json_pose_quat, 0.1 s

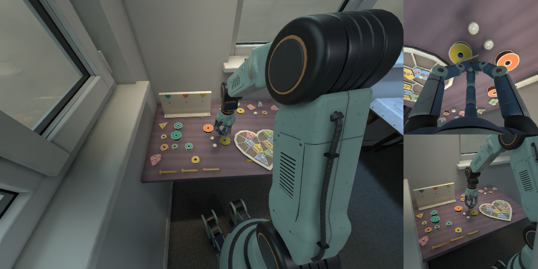R 433 -79 71, 1 1 -100, 100 9 1, 7, tips 0 -12 146, 10 6 146, -10 6 146. Base. Camera 53 184 632, 57 -21 -79, -35 -94 0
{"arm": {"position": [0.433, -0.079, 0.071], "rotation": [0.001, 0.673, 0.740, 0.005], "gripper": 0.007, "thumb": [0.000, -0.012, 0.146], "index": [0.010, 0.006, 0.146], "middle": [-0.010, 0.006, 0.146]}, "base": [0.000, 0.000, 0.000]}

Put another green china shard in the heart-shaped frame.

{"arm": {"position": [0.427, -0.108, 0.071], "rotation": [0.001, 0.511, 0.859, 0.001], "gripper": 0.000, "thumb": [0.000, -0.005, 0.143], "index": [0.002, 0.001, 0.142], "middle": [-0.002, 0.001, 0.142]}}
